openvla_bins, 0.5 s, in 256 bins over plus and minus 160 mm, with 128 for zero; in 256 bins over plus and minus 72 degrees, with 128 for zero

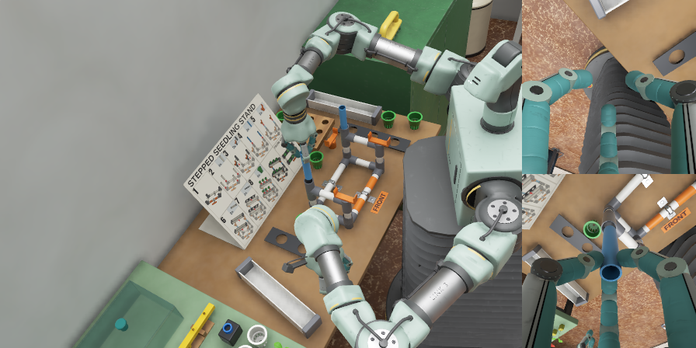R 120 -56 1398, 20 63 75, 94 11 -34, 16, tips 0 -15 146, 15 8 145, -14 8 146. L 172 260 1240, 22 62 75, -70 -43 57, 40, tips 0 28 146, 24 -14 147, -24 -14 147. Base. Camera 1329, -20 -63 -75

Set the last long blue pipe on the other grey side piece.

127 134 136 128 128 128 3 128 128 128 128 128 128 128 128 128 128 128 128 128 128 128 71 128 128 128 128 128 128 128 128 128 128 128 128
